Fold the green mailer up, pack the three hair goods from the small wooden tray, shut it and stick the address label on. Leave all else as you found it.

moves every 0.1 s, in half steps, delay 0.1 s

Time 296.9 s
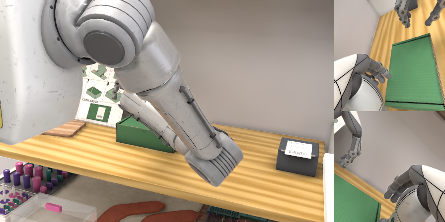C518 R506591547521589540541455579033t515528633i524576635m507578635r488576632e528584437 L466594582487599499402487486091t510503633i525396635m506395635r488395632e391485549

R547484478t499500500i500499500m500499500
Rt502519495i499489497m500495498
Rt500500501i501500500m500498500
Rt500506499i500496500m500497500
Rt498490502i501506501m500501501
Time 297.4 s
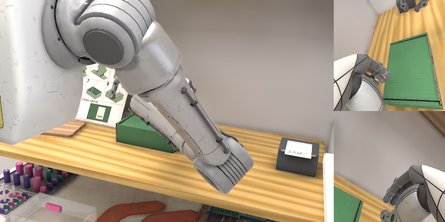C518 R515588544526586543545450574020t516535633i524570634m507573634r488574632e532585430 L466594582486599498402486486091t510503633i525396635m506395635r488395632e391483548

Ri500503501
hold
hold
hold
R497498497e486510502
Re452534493
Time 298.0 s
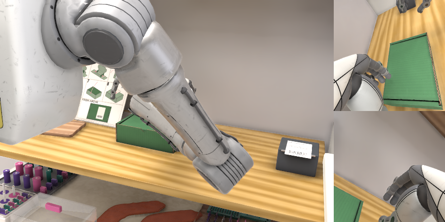C518 R515588544526586543545450574030t515528634i525574636m507574635r488574632e532585430 L466594582486599498402486486091t510503633i525396635m506395635r488395632e391483548

Re421552491
R499498498e403554491
Re397550493
Re392542497
R500500497502502499500e391534501
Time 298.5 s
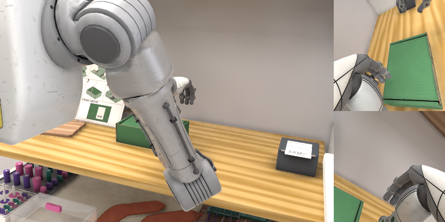C518 R514588544525587543545450574030t515528634i525574636m507574635r488574632e513596428 L466594582486599498402486486091t510503633i525396635m506395635r488395632e391483548

Re403524504
hold
hold
hold
hold
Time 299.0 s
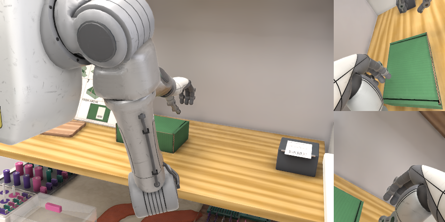C518 R514588544526586543545450574030t515528634i525574636m507574635r488574632e495601428 L465594582486599498402486486091t510503633i525396635m506395635r488395632e391484548

R540504473499500496500e562494474
R579508448501500492500e604490443
R603510436501500492500e601490427
R603508436501500492500e572490428
R599506437501500492500e560488428
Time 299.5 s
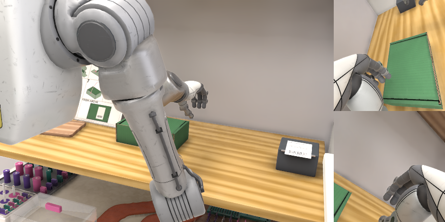C518 R527590536530585543543448574030t515528634i525574636m507574635r488574632e510600418 L466595582486599498402486486091t510503633i525396635m506395635r488395632e391484548

R594508438501500492500e555486426
R596508439501500492500e551484427
R597508438502500490500e547480428
R597508438502500490500e542476430
R597508438499500490500e539474432
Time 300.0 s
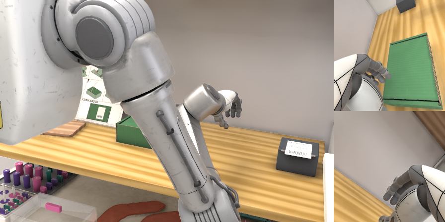C518 R553592521536582544538444573030t515528634i525574636m507574635r488574632e524596398 L466594582486599498402486486091t510503633i525396635m506395635r488395632e391484548

R596506439499500490500e536472438
R596506439502500490500e532472439
R596508439502502490500e527472443
R596508439501502492500
R596508439501500492500
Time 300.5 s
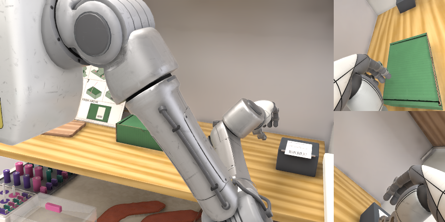C518 R578594505542579545533440573030t515528634i525574636m507574635r488574632e533589380 L466594582486599498402486486091t510503633i525396635m506395635r488395632e391484548

R588506443501500492500
R554504462502500493500
R518498484
R499498498
hold
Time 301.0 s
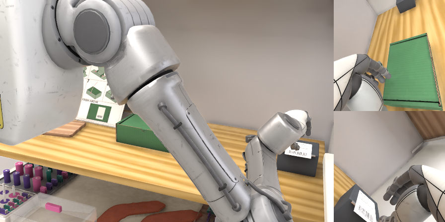C518 R596596494546576546530438572030t515528634i525574636m507574635r488574632e536584371 L466594582486599498402486486091t510503633i525396635m506395635r488395632e391484548

R496502501502502499500
R498522501515502493500
R498546501528500487500
R496564501535500483500
R494566505534500484500
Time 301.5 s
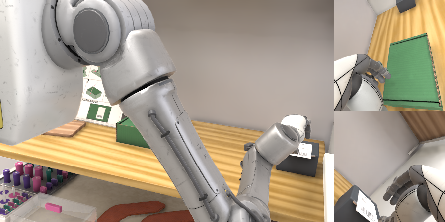C518 R597600495550569552527430566030t515528634i525574636m507574635r488574632e525593376 L466594582486599498402486486091t510503633i525396635m506395635r488395632e391484548

R502556514523500490500
R515538524
R520520530
R517508533500502500500t500501500i500497499m500499500r500497500
R512500526t501504500i500494499m500496500r500494500
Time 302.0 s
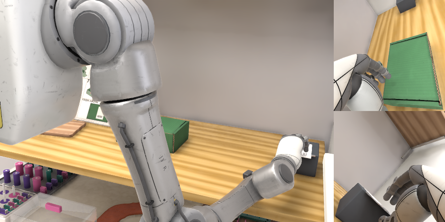C518 R599612500554555563522418553030t515528634i525574636m507574635r488574632e505604396 L466595582486599498402486486091t510503633i525396635m506395635r488395632e391484548

R507496520i500495500
R503498510t501504500i500496500m500496500r500494500 L496498498
Rt500503500i500496500m500496500r500494500
Ri500495500m500496500r500494500
Rt500503500m500496500r500494500
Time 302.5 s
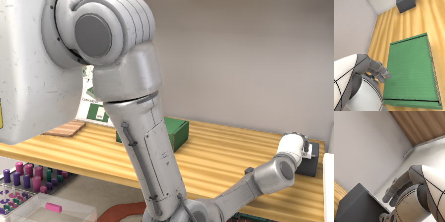C518 R601612505555556563522418553019t516533634i525567635m507569635r488566632e507603401 L466594582486599498402486486091t510503633i525396635m506395635r488395632e391484548

Rt500503500i500496500m500496500r500494500
Rt500503500i500495500m500496500r500494500
Rt500503500i500495500m500495500r500495499
Rt501503500i500501500m500495500
Rt501503500m500495500
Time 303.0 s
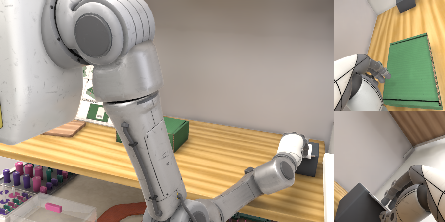C518 R601612505555556563522418553009t516537634i525562636m507563635r488557632e507603401 L466594582486599498402486486091t510503633i525396635m506395635r488395632e391484548

Rt501503500i500501499m500495500r500499500
Rt500503501m499500500
Rt501504500m500500499
Rt500503499i500498500m500498499
R497494497t500507497i499496499m500496499
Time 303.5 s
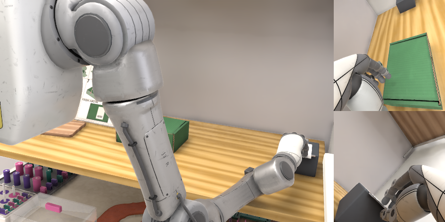C518 R601612505555556563522418553005t517540635i525563635m506560635r488555631e507603401 L466594582486599498402486486091t510503633i525396635m506395635r488395632e391484548

R496492493t501508497i499495499m500495499
R494488487t501509497i499494498m500494498
R489484481t500507498m500493497r500499500
R481474466t500506498i499494498m499492497r500498499
R475462458t500506498m499494497
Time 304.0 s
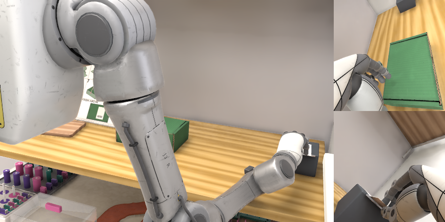C518 R600610503555556562522418553000t518544633i525560635m507558635r488555631e507603398 L466595582486599498402486486091t510503633i525396635m506395635r488395632e391484548

R467448455t500507498
R462432456t499505498i500497499m500498499
R461412460t499504499i500498500r500501500
R466404466t499505498i500497499
R479434478t499506498
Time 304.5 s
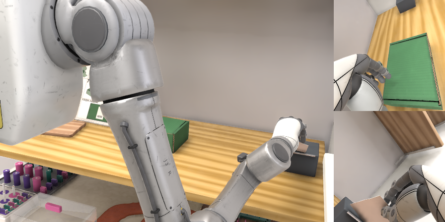C518 R592593492555556562522418553000t518544633i525559635m506556635r488554630e508602380 L466594582486599498402486486091t510503633i525396635m506395635r488395632e391484548

R491474492t499505498
R497496500t499506498m500497499
Rt498503499i500498499m500498499r500501500
Rt498503499
Rt498503499
